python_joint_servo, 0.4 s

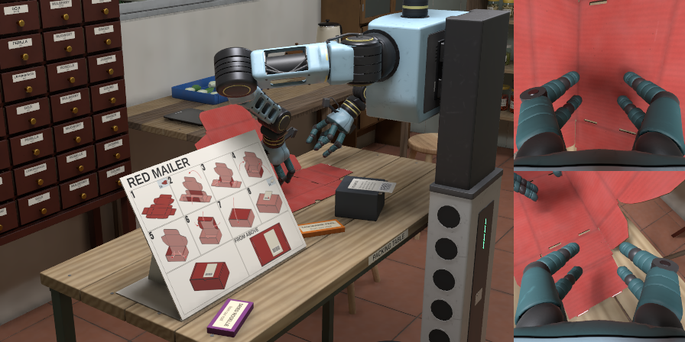R joints 19 71 -55 125 58 -30 84, 409 -149 78, 40 58 -71, 82 -57 0, 49, tips 19 -33 131, 19 33 131, -19 33 131, -19 -32 131. L joints 89 42 -126 117 50 -36 88, 420 75 49, 28 -36 -89, -95 7 -32, 55, tips 18 38 131, 19 -33 131, -19 -33 131, -19 34 131. Torso joints 725. Base. Camera -692 1664 739, 56 -76 -33, -81 -59 -1
right.servo_j([0.334, 1.241, -0.960, 2.179, 1.017, -0.516, 1.472])
right.gripper.move(0.049)
right.move_thumb(0.019, -0.033, 0.131)
right.move_index(0.019, 0.033, 0.131)
right.move_middle(-0.019, 0.033, 0.131)
right.move_ring(-0.019, -0.032, 0.131)
left.servo_j([1.553, 0.727, -2.193, 2.037, 0.864, -0.635, 1.541])
left.gripper.move(0.055)
left.move_thumb(0.018, 0.038, 0.131)
left.move_index(0.019, -0.033, 0.131)
left.move_middle(-0.019, -0.033, 0.131)
left.move_ring(-0.019, 0.034, 0.131)
torso.move(0.725)
base.move(0.000, 0.000, 0.000)

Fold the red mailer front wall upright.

right.servo_j([0.296, 1.167, -1.048, 2.386, 0.340, -0.868, 1.793])
right.gripper.move(0.050)
right.move_middle(-0.019, 0.034, 0.131)
right.move_ring(-0.019, -0.033, 0.132)
left.servo_j([1.575, 0.767, -2.192, 1.909, 1.412, -0.510, 1.037])
left.gripper.move(0.066)
left.move_thumb(0.018, 0.041, 0.131)
left.move_index(0.019, -0.041, 0.131)
left.move_middle(-0.019, -0.041, 0.131)
left.move_ring(-0.019, 0.041, 0.131)
